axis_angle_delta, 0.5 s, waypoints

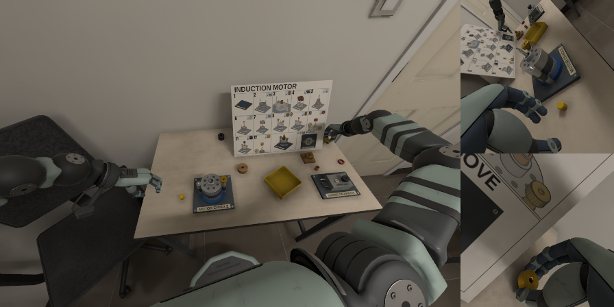R 504 -628 19, 0 0 -100, 94 -33 0, 18, tips 12 23 104, 21 54 106, 5 54 105, -8 34 51. L 402 162 110, -1 0 -100, -18 98 0, 31, tips 13 -17 104, 20 -61 106, 5 -61 105, -8 -33 55. Base. Head -16 51. Camera 127 -23 562, 61 -18 -78, -28 -96 0

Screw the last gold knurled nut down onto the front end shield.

right position: -0.3 0.4 6.2; rotation: 0.59 0.49 0.65 0.3; gripper: 0.4; thumb: 0.1 1.1 -0.2; index: -0.2 -0.6 -0.1; middle: 0.0 -0.4 -0.2; ring: 0.0 0.1 -0.3
left position: 0.0 0.0 0.0; gripper: 3.1; thumb: 0.0 0.0 0.0; index: 0.0 0.0 0.0; middle: 0.0 0.0 0.0; ring: 0.0 0.0 0.0
base: 0.0 0.0 0.0
